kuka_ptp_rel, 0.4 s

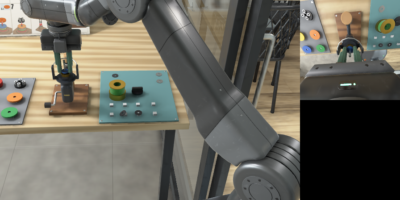R joints -35 59 43 0 78 46, 661 337 145, 0 0 -100, -20 -98 0, 20. Torso joints 502. Base. Camera -300 379 734, 76 -25 -60, -29 -96 4

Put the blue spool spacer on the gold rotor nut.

PTP_REL {A1 0.03, A2 0.25, A3 -0.09, A4 0.02, A5 -0.06, A6 -0.03}
GRIP(30.9)
